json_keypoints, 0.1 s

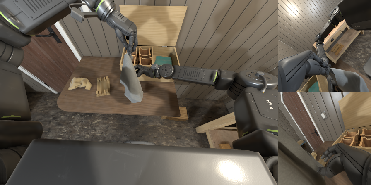R 488 72 216, -37 84 -40, 91 41 0, 23, tips 13 22 104, 20 57 106, 5 57 106, -8 34 56, -18 33 50. L 441 56 403, -2 -10 -99, 20 97 -11, 0, tips 10 -37 105, 19 -41 105, 4 -43 107, -9 -36 47, -18 -35 43. Base. Head 3 57. Camera 124 4 613, 54 3 -84, 5 -100 0
{"right": {"points": [532.6, -28.1, 264.8, 468.4, 63.5, 216.5, 507.5, 80.9, 216.4], "thumb": [12.7, 21.8, 104.3], "index": [19.9, 57.3, 105.5], "middle": [5.3, 57.1, 105.6], "ring": [-8.4, 33.6, 55.7], "little": [-18.2, 32.9, 50.1]}, "left": {"points": [443.7, 68.8, 522.0, 442.8, 66.1, 401.6, 438.7, 46.7, 403.7], "thumb": [10.2, -37.1, 105.0], "index": [19.0, -41.5, 105.3], "middle": [4.2, -42.9, 107.3], "ring": [-8.8, -35.9, 46.7], "little": [-18.4, -35.2, 42.5]}, "base": [0.0, 0.0, 0.000], "head": [0.051, 1.002]}

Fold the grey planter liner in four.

{"right": {"points": [531.0, -28.2, 264.0, 469.1, 64.5, 215.7, 503.4, 79.8, 215.6], "thumb": [12.7, 23.8, 104.2], "index": [19.9, 54.7, 105.5], "middle": [5.3, 54.1, 105.6], "ring": [-8.5, 33.7, 56.1], "little": [-18.1, 33.0, 50.1]}, "left": {"points": [443.7, 68.6, 522.1, 442.8, 66.0, 401.7, 438.7, 46.5, 403.8], "thumb": [14.9, -58.7, 96.6], "index": [16.6, -30.6, 100.7], "middle": [4.3, -30.9, 100.3], "ring": [-9.0, -36.1, 46.5], "little": [-17.8, -34.4, 43.3]}, "base": [0.0, 0.2, 0.000]}
